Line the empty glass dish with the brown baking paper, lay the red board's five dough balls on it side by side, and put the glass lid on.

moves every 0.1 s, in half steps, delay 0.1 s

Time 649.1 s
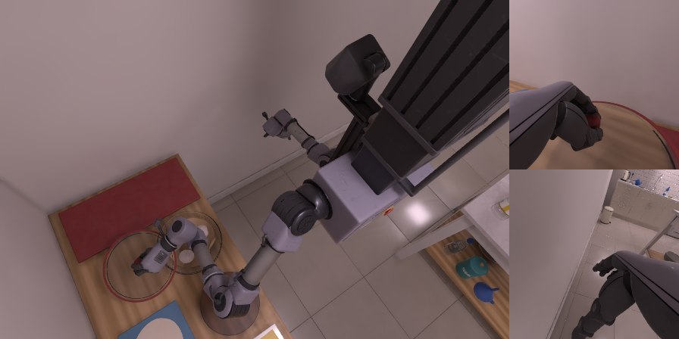C562 R563853493478595523591511541096t515488623i526605624m505606625r484606622l460602603e609787415 L425815319431572498525526593011t514468623i521443624m505442625r488457556l472460551e511770280

L590496555500518500500
L590496553500516500500
L588498553502516500500
L586498553502518498500
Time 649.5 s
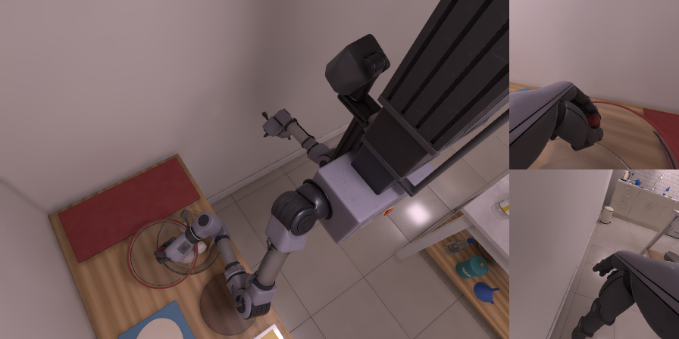C562 R563853493478595523591511541096t515488623i526605624m505606625r484606622l460602603e609787415 L444815331431572506536527589011t514468623i521442625m505443624r488457556l472460551e528780282

L584500551500518498500
L578502545500516500500
L556514532500510500500t503488497i499508498
L530524520500506500500
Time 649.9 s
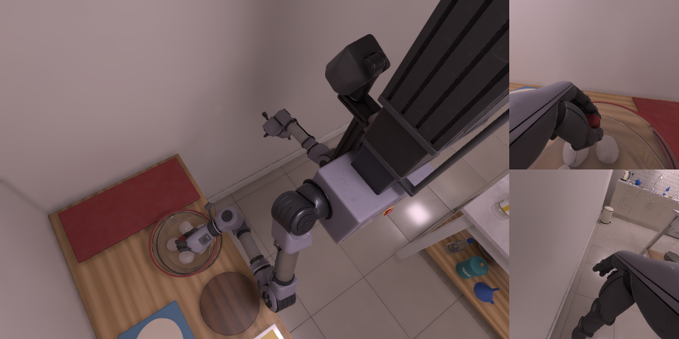C562 R563853493478595523591511541096t515488623i526605624m505606625r484606622l460602603e609787415 L462816341432572515546526585011t514468623i521442625m505443624r488457556l472460551e551787288

L510526510
L502522502
L500518500
L500516500
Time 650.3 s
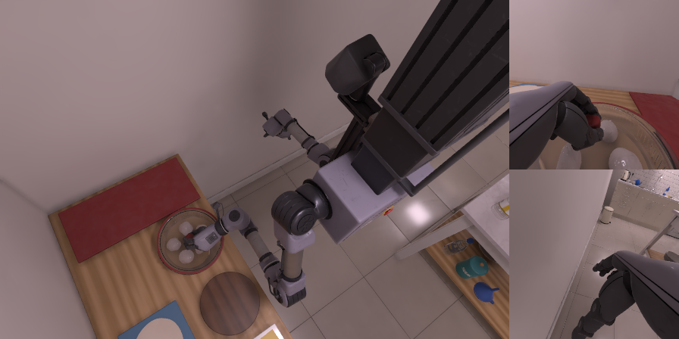C562 R563853493478595523591511541096t515488623i526605624m505606625r484606622l460602603e609787415 L466822344432572516548526583011t514469623i521443625m505443624r488457556l472460551e558789292

L500508500
hold
L500498498502500498500
hold
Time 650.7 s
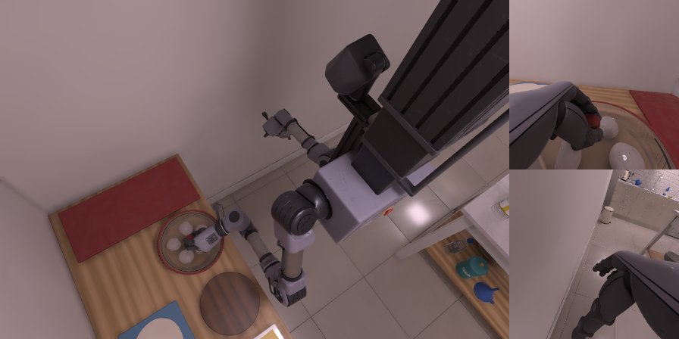C562 R563853493478595523591511541096t515488623i526605624m505606625r484606622l460602603e609787415 L466824344432572516548527583010t513469623i521443625m505444624r488457556l472460551e558789292

hold
L498494500
L496492502
L492494502
